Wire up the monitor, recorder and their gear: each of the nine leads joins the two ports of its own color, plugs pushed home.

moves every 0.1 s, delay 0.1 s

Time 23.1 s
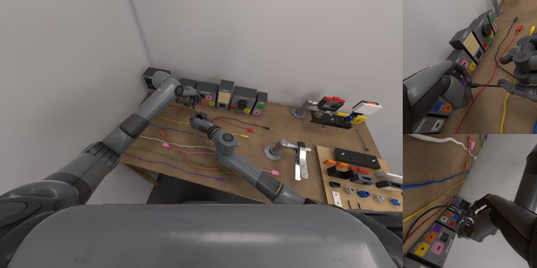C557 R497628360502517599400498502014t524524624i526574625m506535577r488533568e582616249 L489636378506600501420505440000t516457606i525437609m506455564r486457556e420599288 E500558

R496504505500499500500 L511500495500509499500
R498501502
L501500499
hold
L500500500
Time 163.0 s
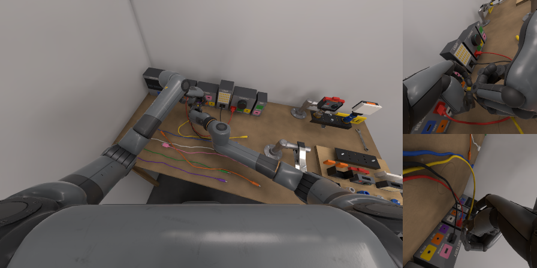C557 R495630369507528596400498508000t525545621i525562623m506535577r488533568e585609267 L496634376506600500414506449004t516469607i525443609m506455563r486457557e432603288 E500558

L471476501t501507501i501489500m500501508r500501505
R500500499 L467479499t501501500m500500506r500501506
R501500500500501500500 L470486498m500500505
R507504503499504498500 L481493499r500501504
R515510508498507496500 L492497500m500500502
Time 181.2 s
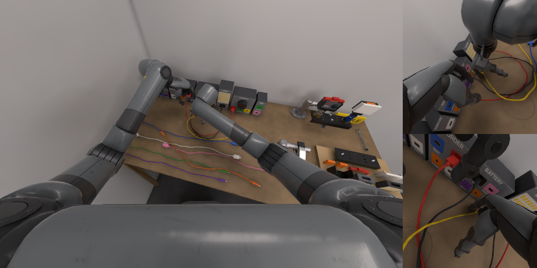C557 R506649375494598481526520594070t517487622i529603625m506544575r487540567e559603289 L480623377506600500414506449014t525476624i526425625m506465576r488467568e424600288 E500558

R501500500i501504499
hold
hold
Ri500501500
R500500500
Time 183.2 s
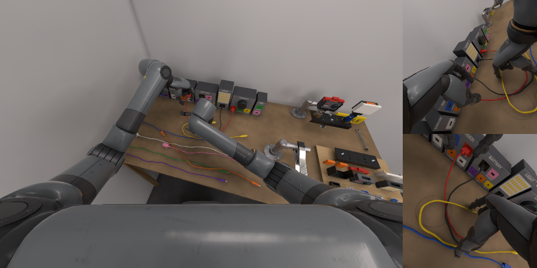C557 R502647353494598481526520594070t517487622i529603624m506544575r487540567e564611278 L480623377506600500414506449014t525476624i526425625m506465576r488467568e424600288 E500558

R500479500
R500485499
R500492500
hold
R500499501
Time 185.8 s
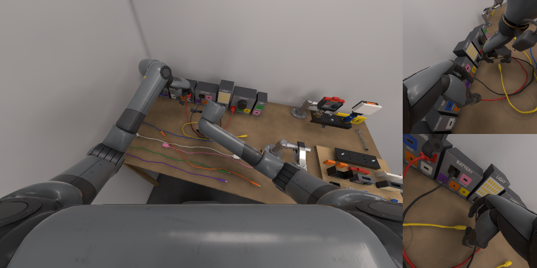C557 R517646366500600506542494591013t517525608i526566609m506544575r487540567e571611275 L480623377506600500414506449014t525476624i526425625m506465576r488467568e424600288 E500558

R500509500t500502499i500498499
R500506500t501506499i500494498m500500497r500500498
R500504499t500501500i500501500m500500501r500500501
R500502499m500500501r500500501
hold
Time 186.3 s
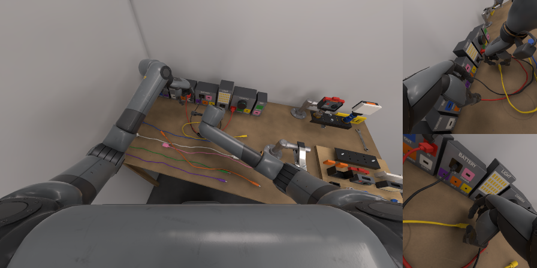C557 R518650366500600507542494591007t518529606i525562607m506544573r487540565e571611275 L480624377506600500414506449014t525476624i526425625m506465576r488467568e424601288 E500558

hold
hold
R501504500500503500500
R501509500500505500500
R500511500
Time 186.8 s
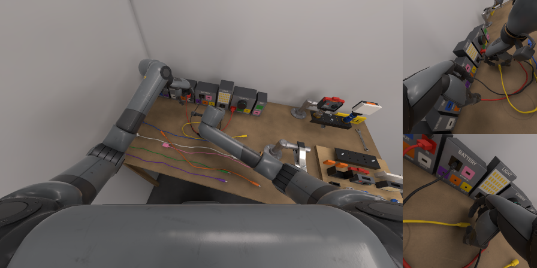C557 R518652366500600506544494589011t517528607i526566609m506544575r487540567e571611275 L480624377506600500414506449014t525476624i526425625m506465576r488467568e424601288 E500558

R500511500
R501506500
hold
hold
R500500500
hold
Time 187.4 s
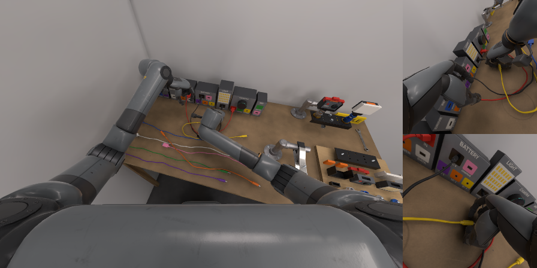C557 R518655366500600507546494589011t517528607i526566609m506544575r487540567e570612274 L480624377506600500414506449014t525476624i526425625m506465576r488467568e424601288 E500558

R500502500
R500504500
R500500500
Rt500499501
hold
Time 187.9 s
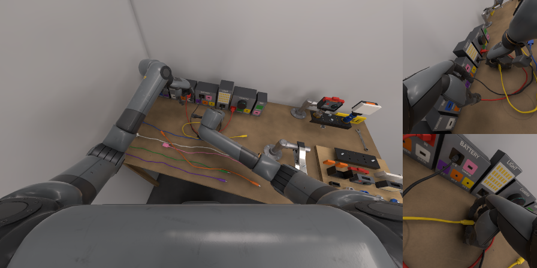C557 R518656366500600506546494589011t517528607i526566609m506544575r487540567e569612275 L480624377506600500414506449014t525476624i526425625m506465576r488467568e424601288 E500558

hold
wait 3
Rt500505500i500495500
hold
Ri500495500
Ri500495500
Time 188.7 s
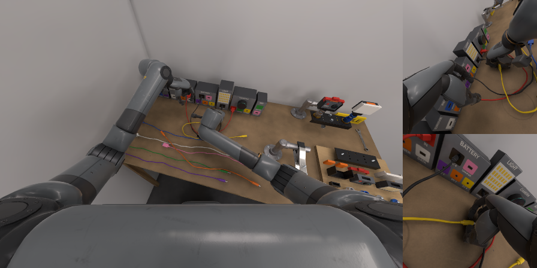C557 R518656366500600506546494589005t517531607i525562609m506544575r487540567e569612274 L480624377506600500414506449014t525476624i526425625m506465576r488467568e424601288 E500558

Ri500495500
Rt500501500i500495500
Rt500502500i500495500
Rt500499500i500499499
R500501500t501503499i500496498m500500498r500500498
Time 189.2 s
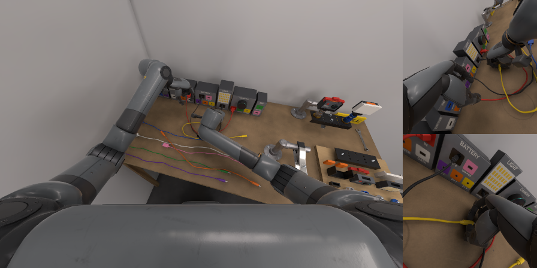C557 R518655366500600507546494589001t517532608i525556610m506544575r487540567e569612274 L480624377506600500414506449014t525476624i526425625m506465576r488467568e424601288 E500558

Rt501504498i500495497m500500497r500500497
R500501500
R500502500m500500497r500500497
Rt500504499m500500497r500500497
R500501500m500500497
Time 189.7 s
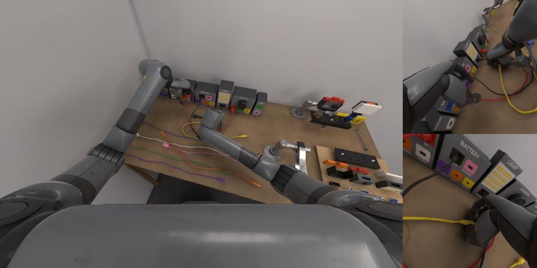C557 R518656366500600507546494589000t517533607i525555609m506544571r487540563e569612274 L480624377506600500414506449014t525476624i526425625m506465576r488467568e424601288 E500558

Rm500500497r500500497
hold
Rm500500497r500501498
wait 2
R500497500t501507498i499494497r500501499 L500500497502501500500
R500490500t502511496i499490494m500500499 L499500493505503501500
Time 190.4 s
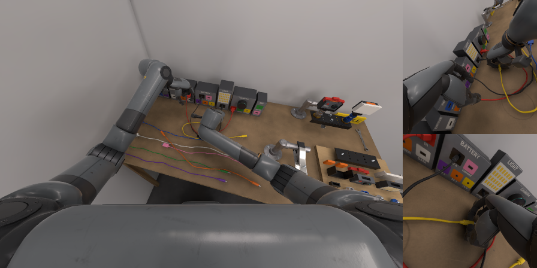C557 R518656366500600507546494589000t517533607i525555609m506544566r487541559e569612274 L480624377506600500414506449014t525476624i526425625m506465576r488467568e424601288 E500558

R500478500501498500500t502512496i499489494r500501499 L497500485510505502500
R499467500501494500500m500501498r500501499 L495499475516508503500
R497467501500486500500r500501499 L495499469521511504500
R495477503500478500500r500500499 L496499468524513504500
R495486504500474500500t503510495i499489493r500500499e522489505 L500502471524513504500
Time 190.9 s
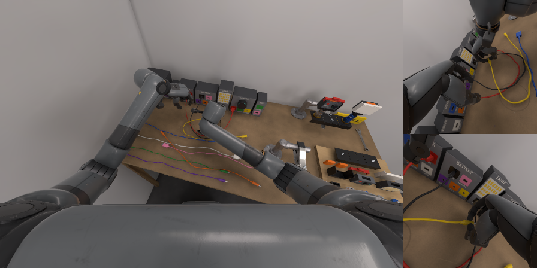C557 R517643366499600507536494593000t516535607i525554609m506545564r486543557e572610276 L478623368503597524408513462014t525476624i526425625m506465576r488467568e417607275 E500558

R495489504500473500500e523488505 L506505476524513504500
R495491504500473500500e521487506 L512506483524513504500
R494492505500473500500 L517508488524513504500
R493493505500473501500 L522510494524513504500
R493495506500474501500 L526511499524513503500
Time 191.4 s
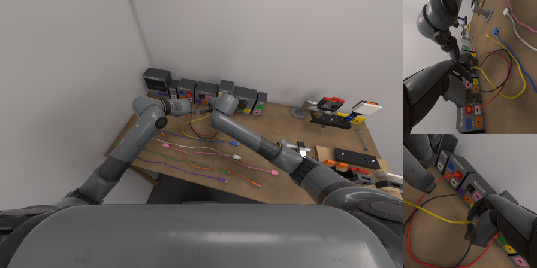C557 R514637369497600506485493599000t516535607i525554609m506545564r486543557e584604279 L482624358507576565402516492014t525476624i526426625m506465576r488467568e410612255 E500558

R493497506500474500500 L529513501524513503500
R492498507500473500500 L530513502524513504500
R493499506499476500500 L526511502522511504500
R494500505499481500500 L520509502518509503500
R495501503500488501500 L513506501512506501500
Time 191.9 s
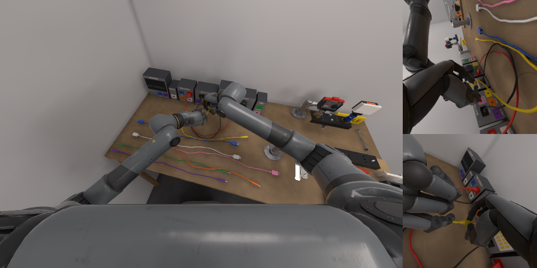C557 R510636372495600504440494580000t516535607i525554609m506545564r486543557e589594285 L498629359521541589402506520014t525476624i526426625m506465576r488467568e409613253 E500558

R497501501500494501500 L506503501506503500500
R499500500500498500500
L501500499
hold
hold
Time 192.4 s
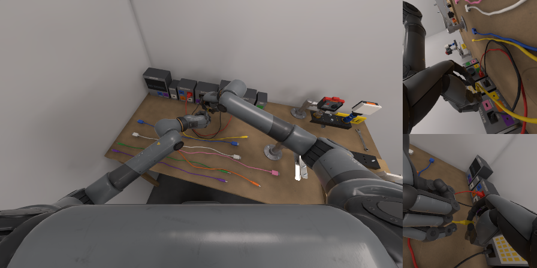C557 R508636373494600503431494572000t516535607i525554609m506545564r486543557e589592288 L502630359525531592403502526014t525476624i526426625m506465576r488467568e409612255 E500558

L500500501
L503500503499501501500
L507501506
L509503510499500500500
L509504513498500500500e511501513
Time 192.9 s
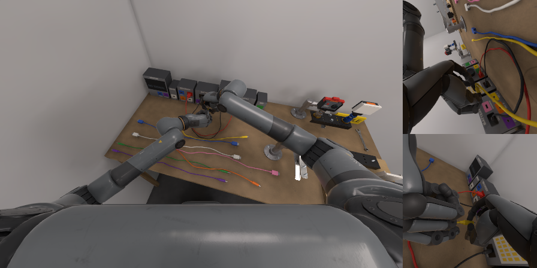C557 R508636373494600503431494572000t516535607i525554609m506545564r486543557e589592288 L504630361526532591404501527014t525476624i526426625m506465576r488467568e410611258 E500558

L506503510e507500510
L502501505e502500505
Le500500502
hold
hold
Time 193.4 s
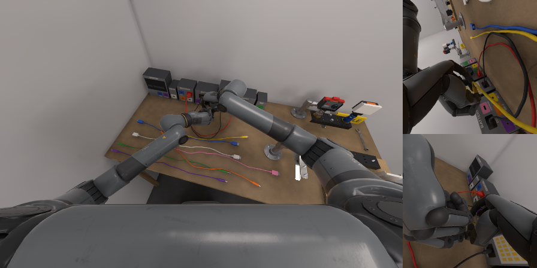C557 R508636373494600503431494572000t516535607i525554609m506545564r486543557e589592288 L506632364526533591404502527013t525476624i526426625m506465576r488467568e412612262 E500558

hold
L500500502
L500501502
hold
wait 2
Lt500481498i499507501
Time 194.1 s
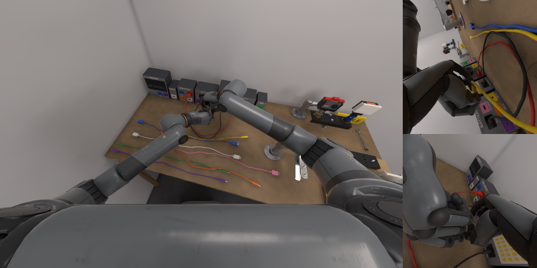C557 R508636373494600503431494572000t516535607i525554609m506545564r486543557e589592288 L506632365526533591404502527013t525476624i526426625m506465576r488467568e412611262 E500558

Lt501479497i499516496
Li499516496
L500499501i499516495
Lt501493498i499515494
Lt501489496i499515494
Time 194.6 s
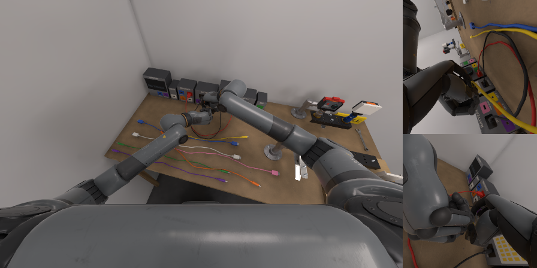C557 R508636373494600503431494572000t516535607i525554609m506545564r486543557e589592288 L506632365526533591404502527000t525459623i525440622m506465576r488467568e412611262 E500558

Lt501485493i499515493
Lt501480491
Lt501477489
Lt501474487
hold
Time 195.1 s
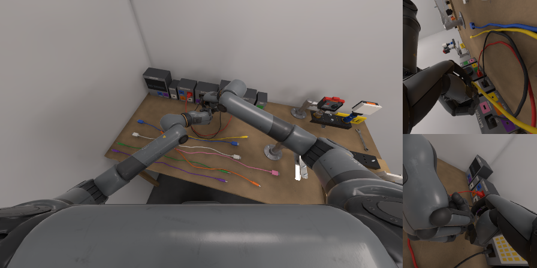C557 R508636373494600503431494572000t516535607i525554609m506545564r486543557e589592288 L506632365526533591404502527000t525458622i525441622m506465576r488467568e413611262 E500558

hold
Rt502509496
R500499499t501504498i499495497
Rt501500500i500500501 L501499500
R500499500t500499500i500501500
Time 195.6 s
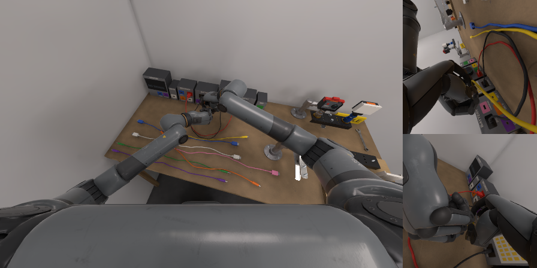C557 R508636373494600503431494572000t515535607i525554609m506545564r486543557e589592288 L506632365526533591404502527000t524456622i525439622m506465576r488467568e412611262 E500558

R500498500t501499500i500502500 L500499500
Rt501498499i500502499 L500498500
R500497500t501497500i500503500
R502491502t501490501i501510499m500499504r500499504
R507483503t501485501i501514500m500498507r500498506
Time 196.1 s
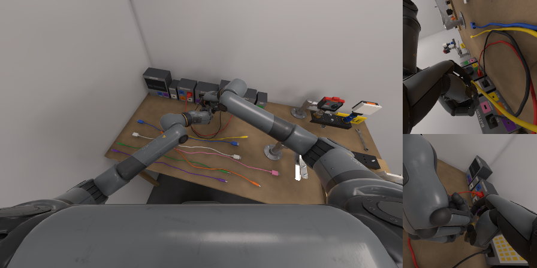C557 R508634373494600503431494572004t516531607i525558609m506545564r486543557e589592288 L506631365526533591404502527000t524456622i525439622m506465576r488467568e412611262 E500558

R523477497t501491501i501511500m500498507r500497507
R540476488t501498500m500500506r500499505
R551487478m500501504r500500504
R554500472499499500500m500501503 L501500500
R547509473m500500502r500500502 L502504505501501502500
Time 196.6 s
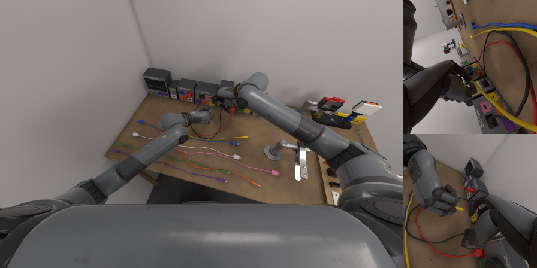C557 R527625367494600503431493572019t517522608i526570609m506544573r487540565e601587281 L506631365526533591404502527000t524455621i525439622m506465576r488467568e412611263 E500558

R535512478 L503510512502501504500
R520510487 L506518523503501506500
R509506494 L509524531503502508500
R503503499 L509524531503502506500
L507520526502501504500
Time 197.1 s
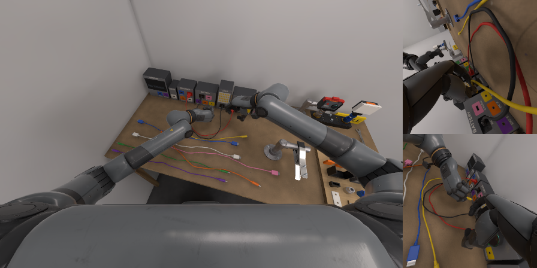C557 R540630358494600503431494572019t517522608i526571609m506544575r487540567e613583267 L510640376525531591405491530000t524455621i525439622m506465576r488467568e416609272 E500558

R500501500 L504512515
L501506506
hold
L500500500
hold
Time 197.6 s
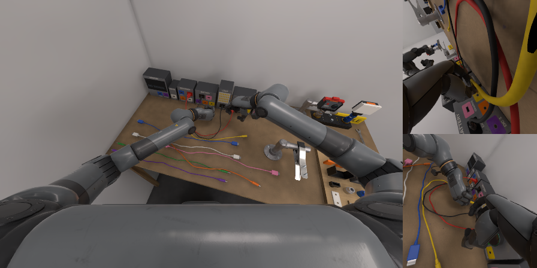C557 R540630359494600503431494572019t517522608i526571609m506544575r487540567e613583268 L511645382525531592405488530000t524455621i525439622m506465576r488467568e420605280 E500558

hold
hold
L500500500
L500500501502499500500
L501501503504498499500
L501501503504497499500
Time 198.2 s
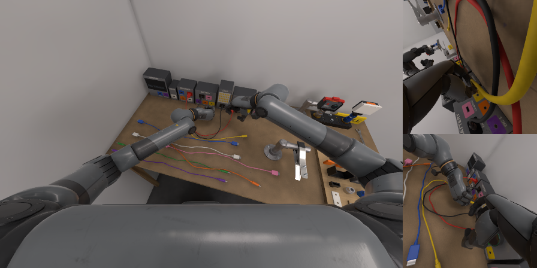C557 R540630359494600502431494572019t517522608i526571609m506544575r487540567e613583267 L512645382525530592405488529000t524455621i525439622m506465576r488467568e421606280 E500558

L501501502503497499500
L501500502
L501500503
L501500504
L501500504
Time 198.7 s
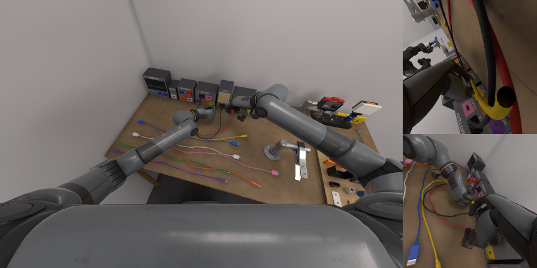C557 R540630359494600503431494572019t517522608i526571609m506544575r487540567e613583268 L512645384522526594404488525000t524455621i525439622m506465576r488467568e424608278 E500558

L501499504
L501499504
hold
hold
hold
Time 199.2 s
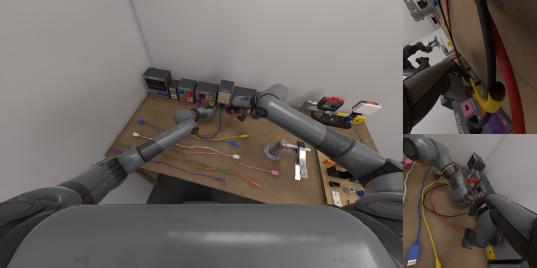C557 R540630359494600503431494572019t517522608i526571609m506544575r487540567e613583268 L512645385522526594404488526000t524455621i525438622m506465576r488467568e425608280 E500558

L500499502501501500500
L499499501502502499500
L499499499502503499500
L499500498502503500500
L499500500502502500500
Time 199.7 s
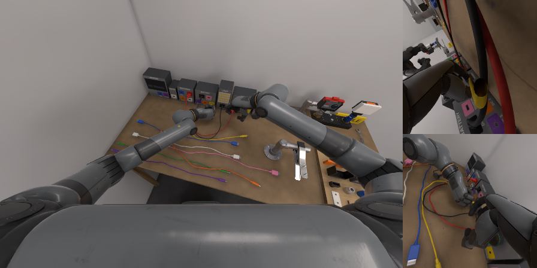C557 R540630359494600502431494572019t517522608i526571609m506544575r487540567e613583267 L512645384525524594405488528000t524455621i525438622m506465576r488467568e422606281 E500558

L500499502
L501499504
L501499506
hold
L500501500
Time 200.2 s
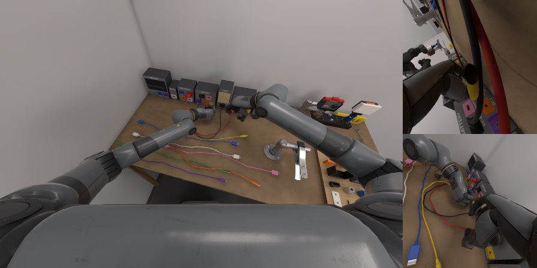C557 R540630359494600503431494572019t517522608i526571609m506544575r487540567e613583268 L513645385526522594405488530000t524454621i525438622m506465576r488467568e421603284 E500558

L500501500
hold
hold
hold
hold
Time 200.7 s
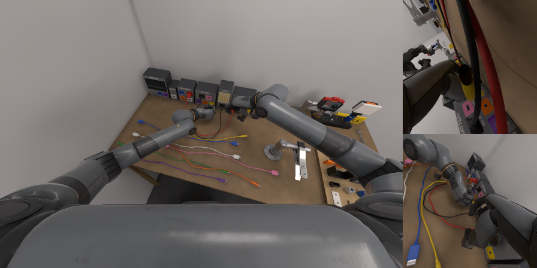C557 R540630359494600503431494572019t517522608i526571609m506544575r487540567e613583268 L512645385526522594405488529000t524454621i525438623m506465576r488467568e421604283 E500558

L500500501
L500500503
L500500505
L500499507500499500500
L501499510
L501499511t502502501
